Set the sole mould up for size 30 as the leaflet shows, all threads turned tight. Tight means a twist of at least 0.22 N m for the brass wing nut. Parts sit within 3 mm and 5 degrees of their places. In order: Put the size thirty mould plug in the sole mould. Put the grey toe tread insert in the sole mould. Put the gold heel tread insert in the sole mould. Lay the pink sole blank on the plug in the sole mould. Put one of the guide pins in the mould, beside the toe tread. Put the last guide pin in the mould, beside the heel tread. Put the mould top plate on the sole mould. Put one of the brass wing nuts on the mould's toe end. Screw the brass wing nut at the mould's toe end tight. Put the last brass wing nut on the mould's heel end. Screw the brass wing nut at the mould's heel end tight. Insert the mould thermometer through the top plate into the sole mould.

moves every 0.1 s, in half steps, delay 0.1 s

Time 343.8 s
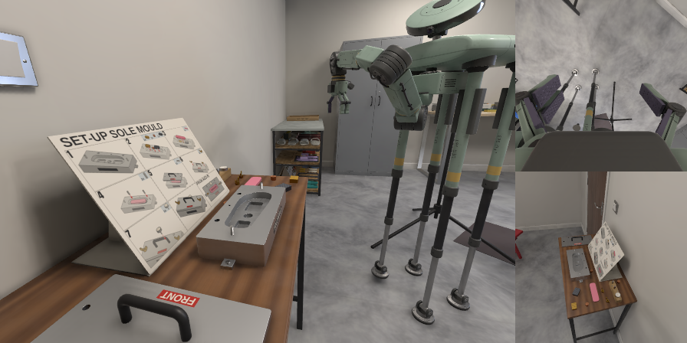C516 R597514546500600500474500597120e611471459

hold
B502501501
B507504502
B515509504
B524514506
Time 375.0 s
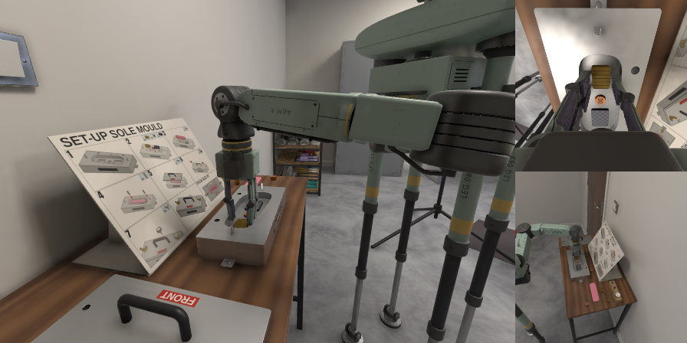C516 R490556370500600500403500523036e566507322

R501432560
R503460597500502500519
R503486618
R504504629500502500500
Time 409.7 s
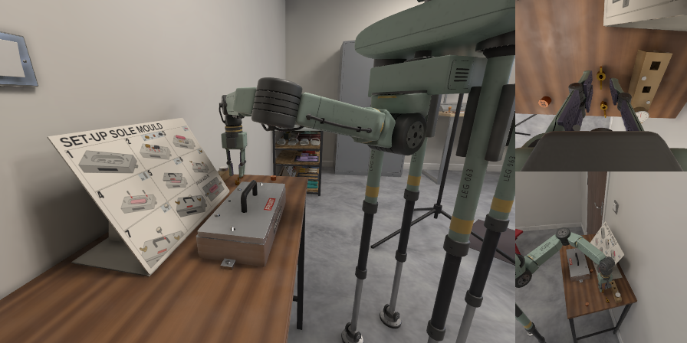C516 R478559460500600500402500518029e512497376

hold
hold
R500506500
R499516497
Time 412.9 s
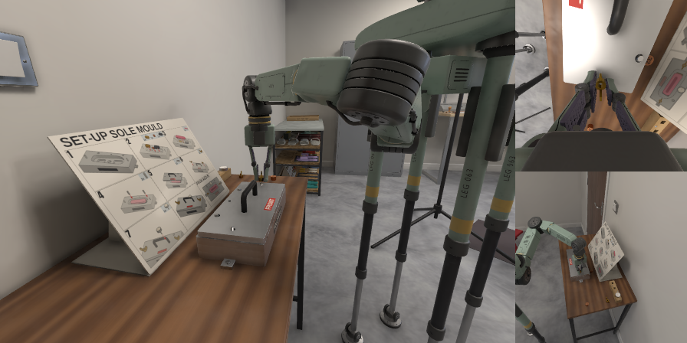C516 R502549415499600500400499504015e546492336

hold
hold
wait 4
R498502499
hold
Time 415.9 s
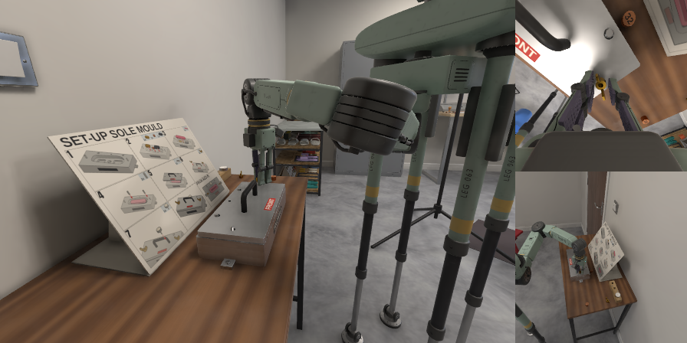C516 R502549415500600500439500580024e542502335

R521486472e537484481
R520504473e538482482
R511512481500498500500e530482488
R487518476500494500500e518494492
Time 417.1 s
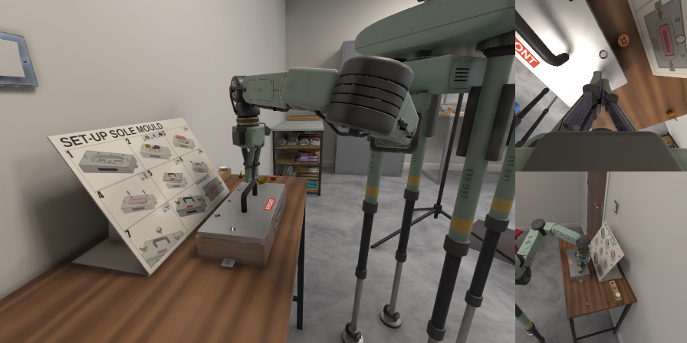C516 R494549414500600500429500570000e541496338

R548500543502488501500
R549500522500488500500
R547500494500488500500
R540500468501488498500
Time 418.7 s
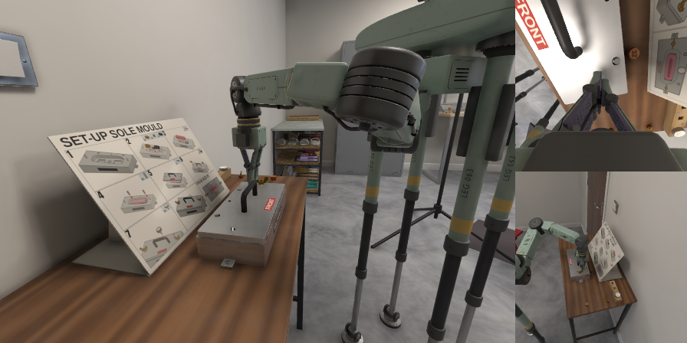C516 R495549412501600500410501544000e544494337

R532500559500488500500
R538500535500488500500
R546500508500488500500
R549500484502488501500
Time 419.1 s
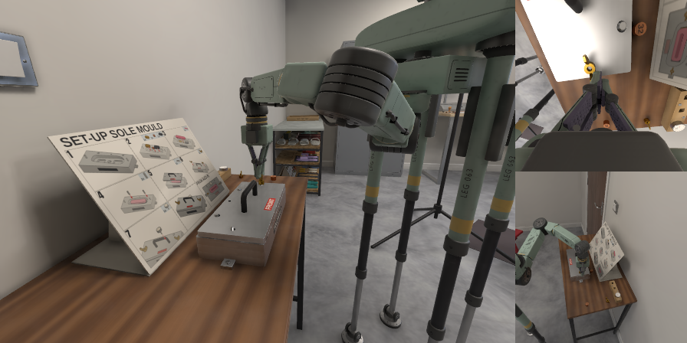C516 R501549423500600499407500536000e539492341

R546502468503490499500
R524502453501488498500
R502500448499488497500
R489500443499488497500
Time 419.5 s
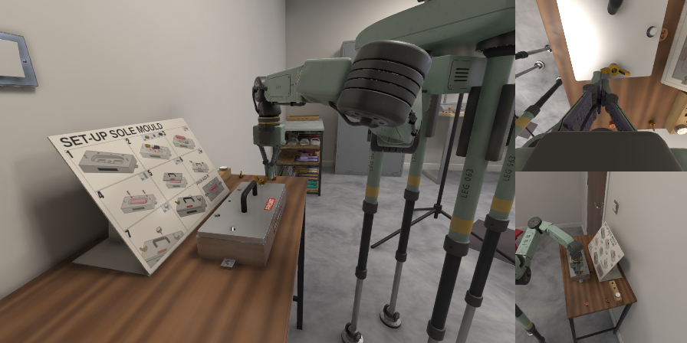C516 R509549417499600501404499529000e547493335

R483500443500488500500
R466502453500488500500
R451502476500488500500
R447500504498490499500
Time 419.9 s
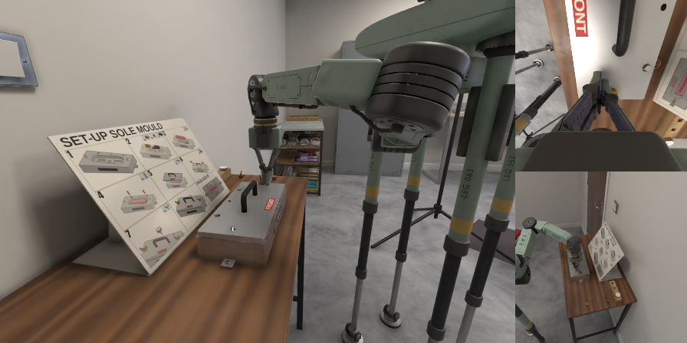C516 R505549407500600501402500520000e554495330

R455500524497490501500
R473500545499488502500
R491500559499488502500
R504500565500488500500
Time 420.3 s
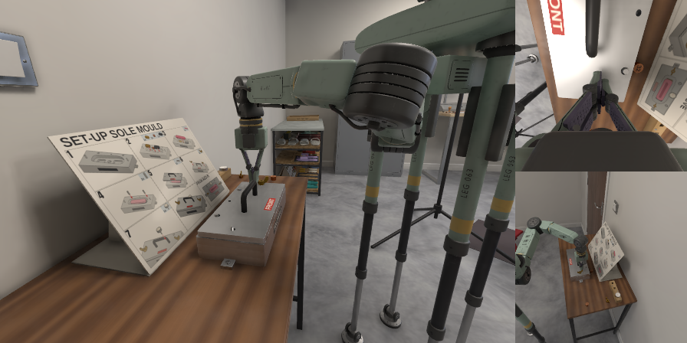C516 R496550410500600500401500513000e546493335

R511500564500488500500
R524500545502488501500
R542500524502490501500
R553500500502490501500
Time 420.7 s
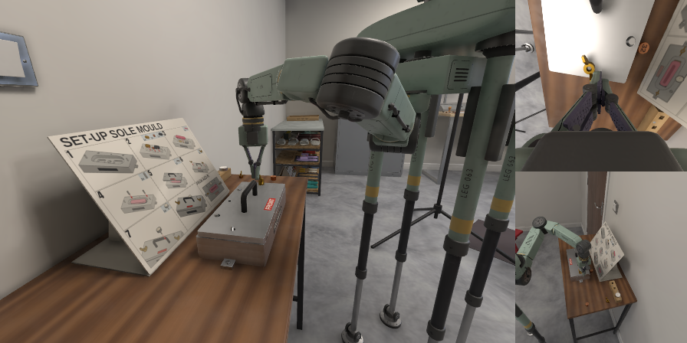C516 R498550422500600500400500504000e539490342

R553500483500488500500
R536502464500488500500
R517500453501488498500
R508502443501488498500
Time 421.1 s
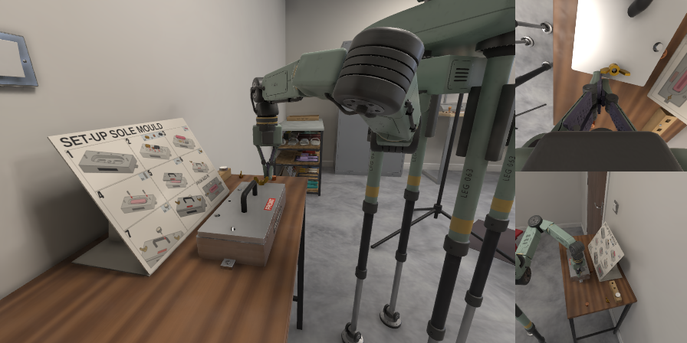C516 R508550420499600500400499496000e546489337

R500500441501488498500
R484500445500488500500
R461500460500488500500
R448502485498488499500
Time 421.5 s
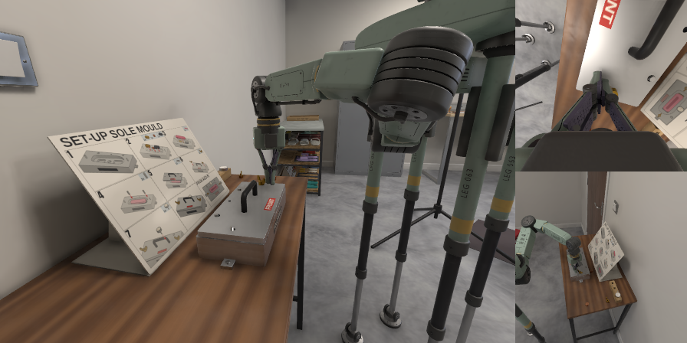C516 R507550408500600501401500488000e555491331

R450502509498490499500
R460500534499490502500
R473500552499488502500
R481500563499488502500
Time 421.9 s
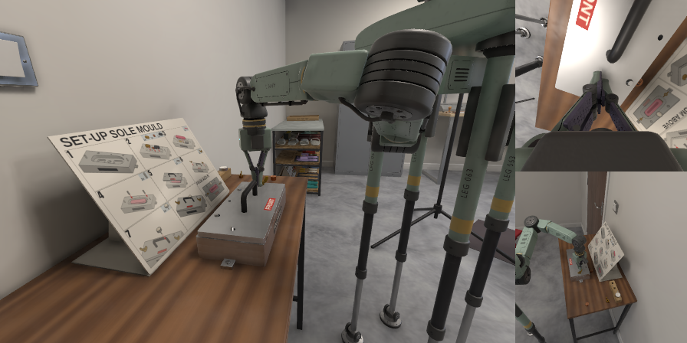C516 R498550409501600500402501480000e549490334

R489500566500488500500
R509500552500488500500e466504524
R532500535502488501500e486508508
R550502516502490501500e509502493
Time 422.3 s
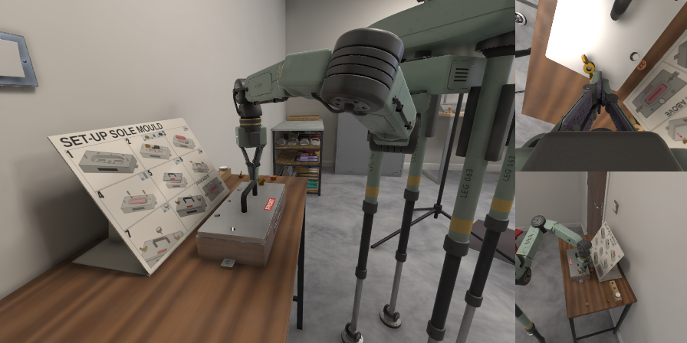C516 R496550421500600500404500472000e540488342

R557500502500488500500e526492482
R547500477500488500500
R532500465500490500500
R515502471501494498500
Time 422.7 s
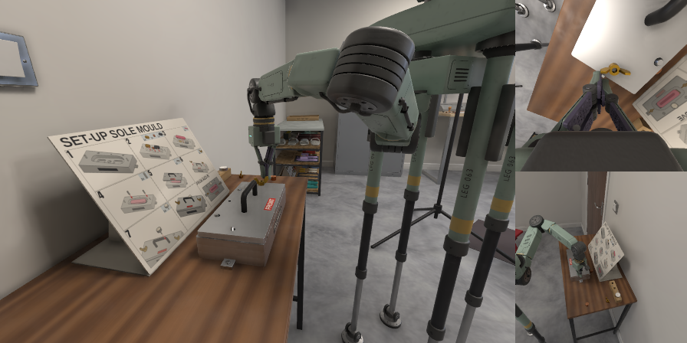C516 R506550421499600500407499464000e544488339

R504500489
hold
hold
R499484497500490500500
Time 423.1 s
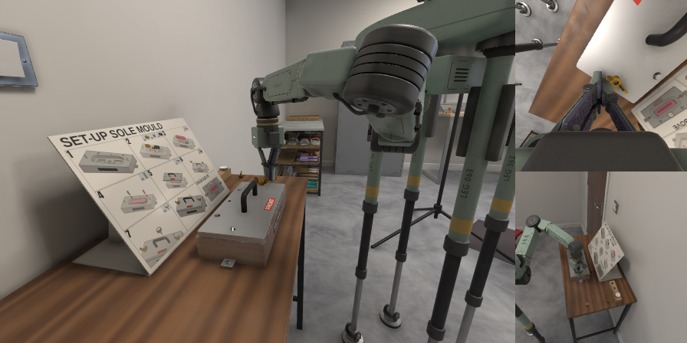C516 R508550418500600500408500462000e548488336

R495470496500476500526e501494503
R486472493500440500500e496508499
R477490492500406500500e493506502
R473504488498388499500e493504502
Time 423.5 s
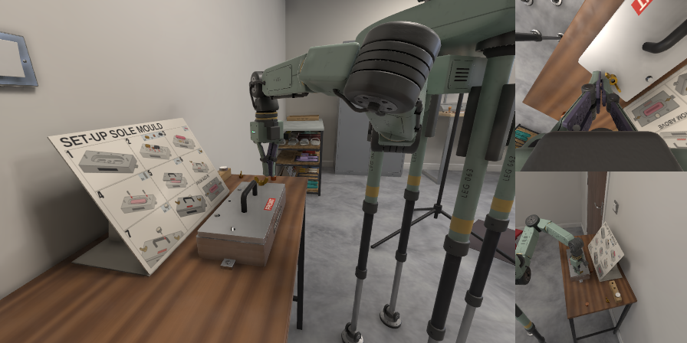C516 R506546417500600501417500444004e548488336

R476510489498394499500e493506502
R486526493500430500500
R494540498499470502474
R500532500
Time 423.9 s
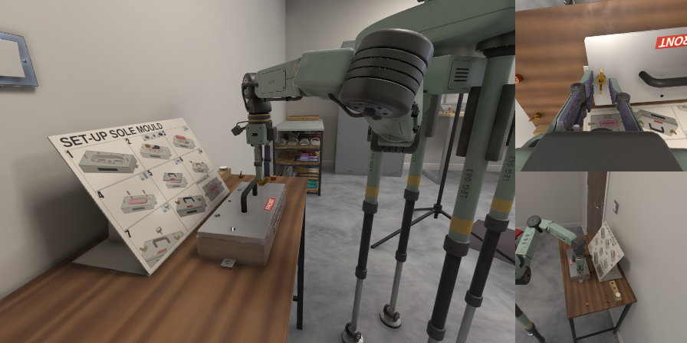C516 R502548415500600500471500404026e547490336

hold
hold
hold
hold
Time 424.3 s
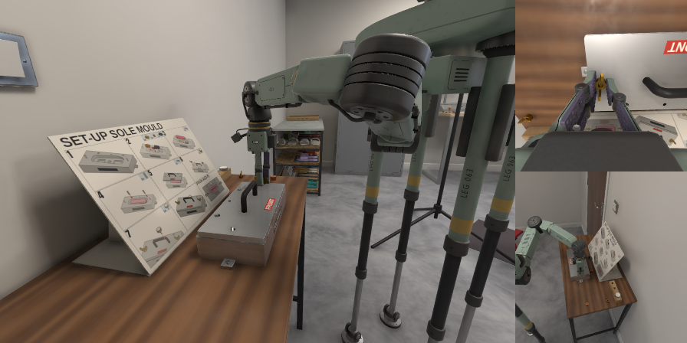C516 R502552415500600500474499403016e546491336

hold
hold
R500500500500508500500
R500500500501544498500
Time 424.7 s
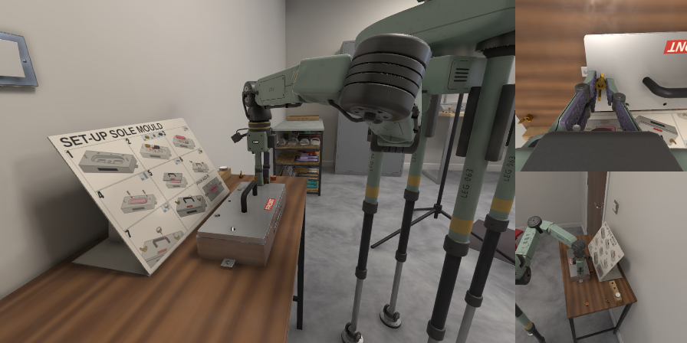C516 R502552415500600500474499404015e546491336

R498500499501586498500
R500500500500610500500
R500500500500612500500
R500500500500612500500
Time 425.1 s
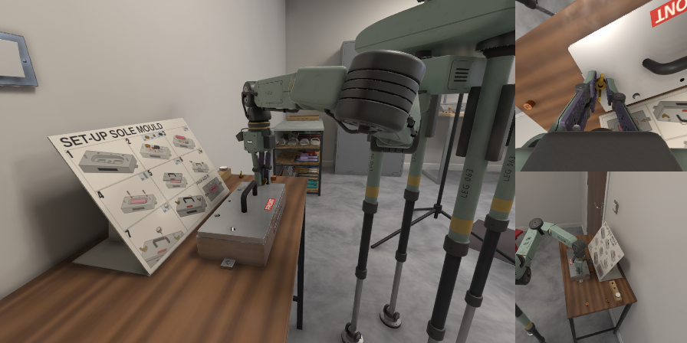C516 R502552415500600500431500428015e544496336

R500500500500616500500
R500498500500614500500
R500498500500610500500e494522500
R500498500500586500500e499498502
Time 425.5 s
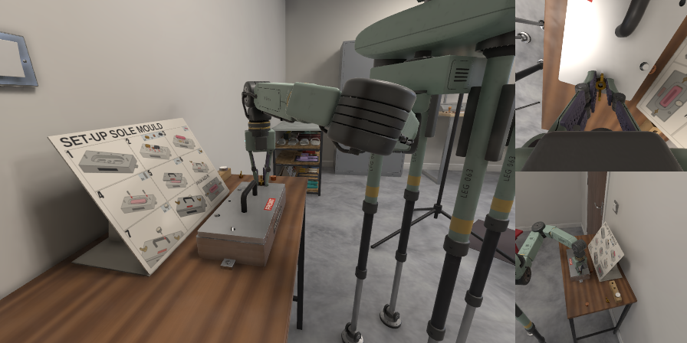C516 R502552415500600500400500499015e542504335

R500500500500558500500
R500500500500540500500
R498500499500530500500
R498500499500518500500
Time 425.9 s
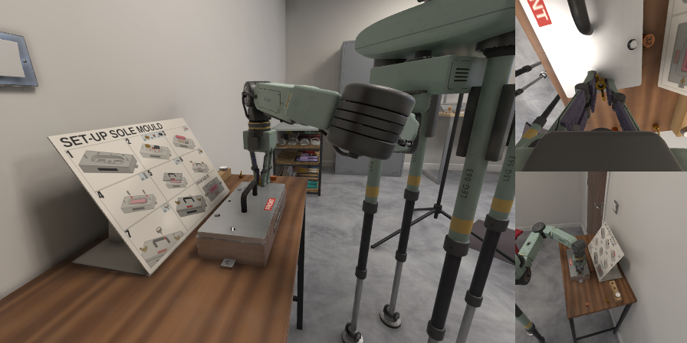C516 R502552415500600500411500545015e542504335

hold
hold
R500500500500500500500
hold
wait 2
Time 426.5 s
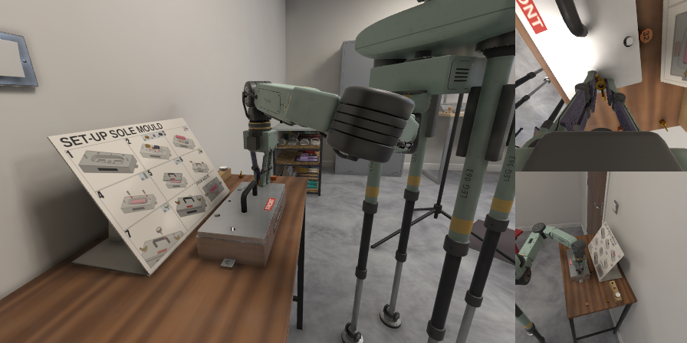C516 R502552415499600500414499551015e542505335

R500500500500500500511
hold
hold
hold
hold
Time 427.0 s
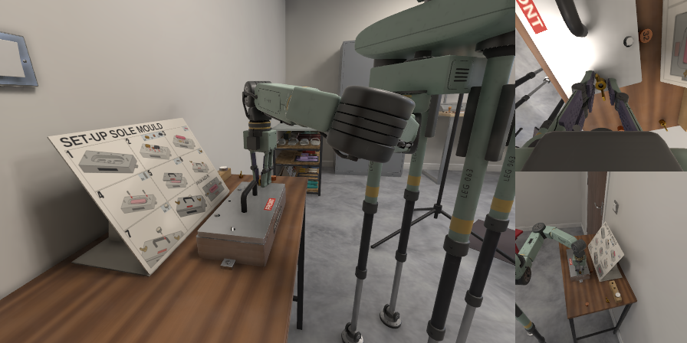C516 R502552415499600500414499551026e542505335

R500488500501502498500
R498472499
R497444501e510442508
R498422506e512420515
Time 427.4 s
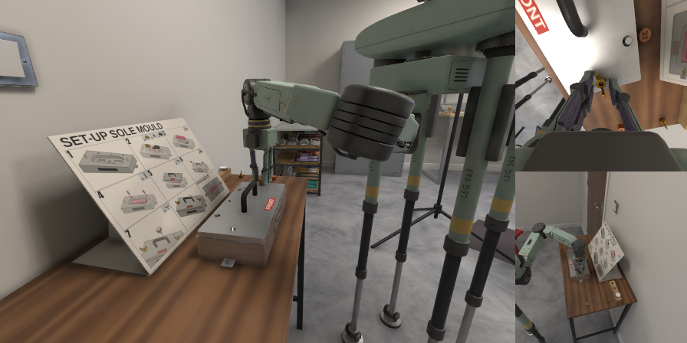C516 R502550415500600501414500551026e542504335

R489416530498492499500
R475432561500484500503
R460462592500476500500
R454490609500472500500
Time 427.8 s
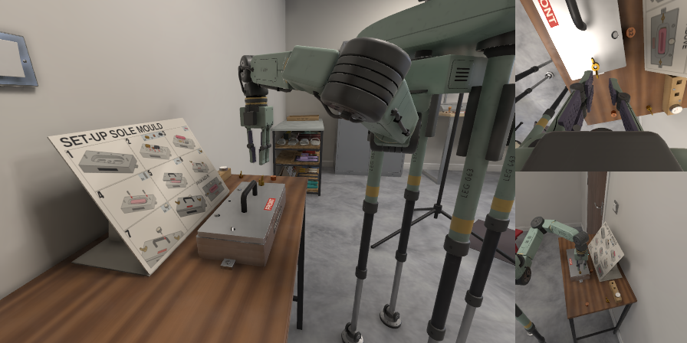C516 R499535421500600500412500547027e539489342

R453512617500470500500
R454524620499468502500e422498601
R457538618501470503500e421528599
R459550617502472501500e427538599
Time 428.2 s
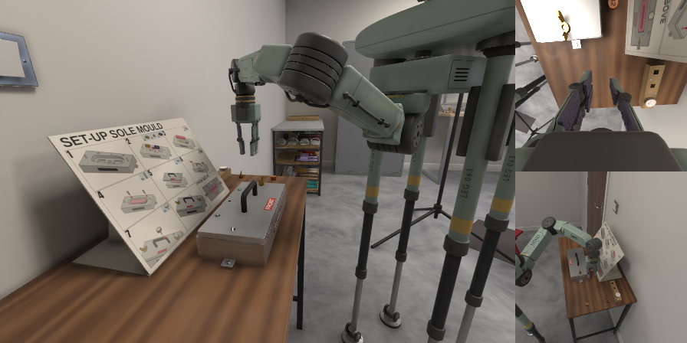C516 R490535444501600500404501528029e524484361

R461560611502474501500
R467568607501476503500
R472570599501478503500
R476572589501482503500
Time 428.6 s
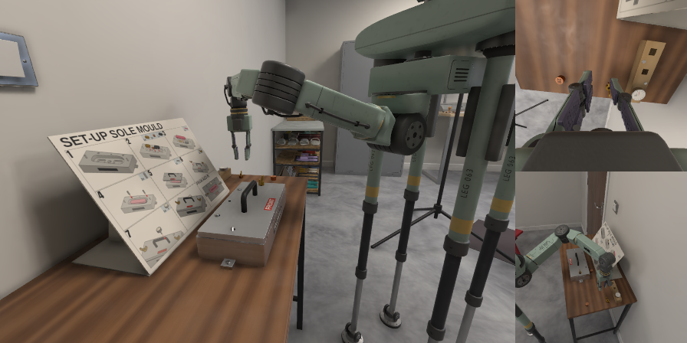C516 R483546467501600500400501509029e512490382

R482562560502488501500
R492546527
R495528507501498503500
hold
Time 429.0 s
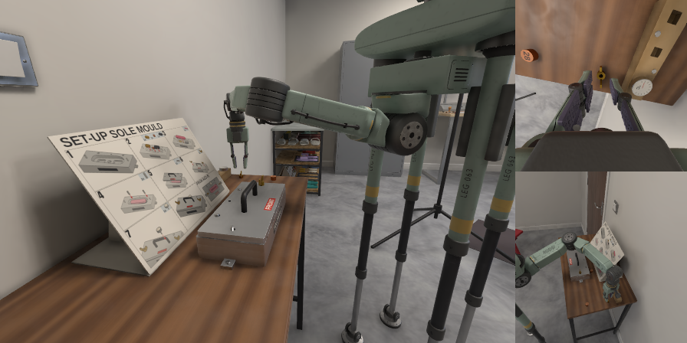C516 R479558480501600500400501500029e507496394

R500502500500500500500
hold
hold
R500508500
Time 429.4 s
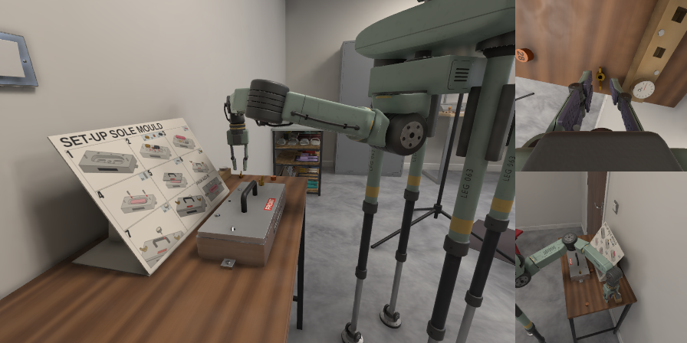C516 R479559480500600500400500500029e507497394

R500518500
R500530500
R502538501
R502534501
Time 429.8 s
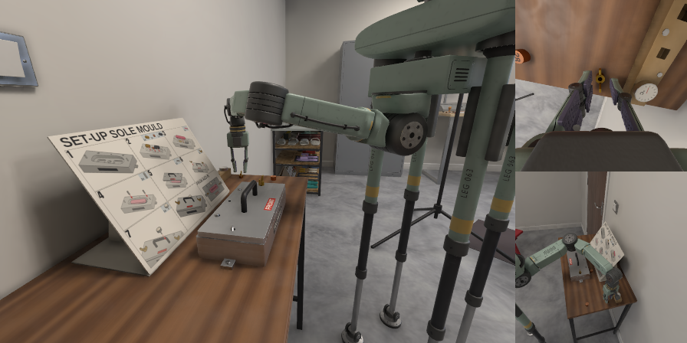C516 R479562480500600500400500500029e507498394

R500524500500500500471
R500512500
hold
hold
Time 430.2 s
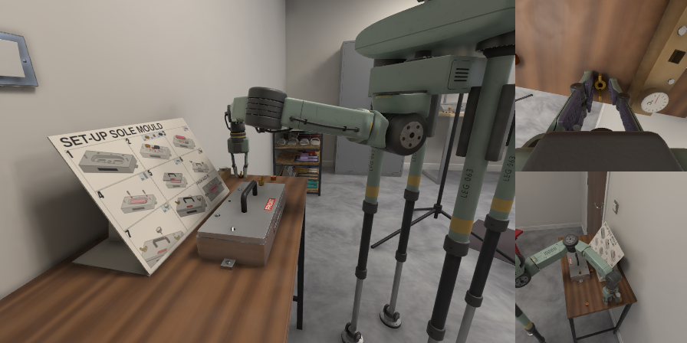C516 R479568480500600500400500500022e506501394

hold
hold
hold
hold
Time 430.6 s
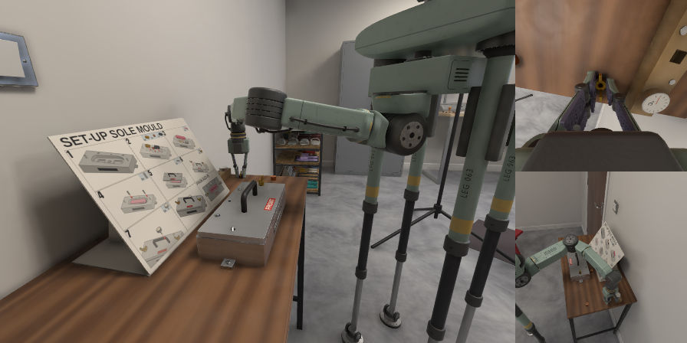C516 R479568480500600500400500500015e506501394

R500496500
R501484498
R499468491
R501454458
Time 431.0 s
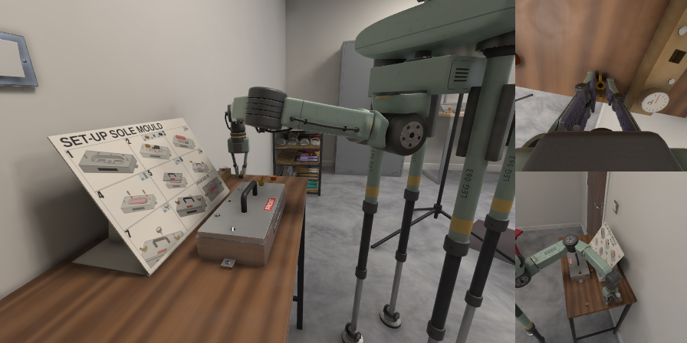C516 R479567480500600500400500500015e506500394

R499446421500502500500
R500448389
R501454375
R501458368
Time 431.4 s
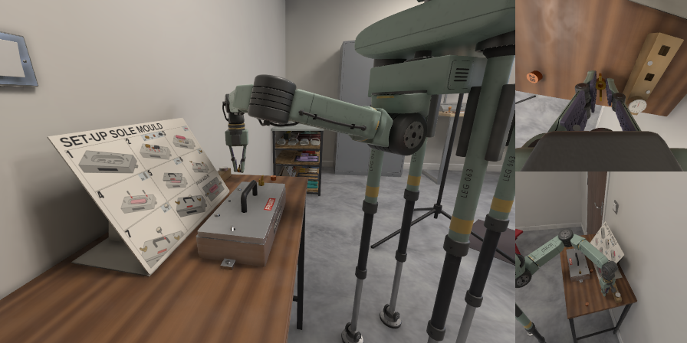C516 R479557466499600501400499501015e511495381

R501460368498502499500
R502458367
R500458366
R499460368
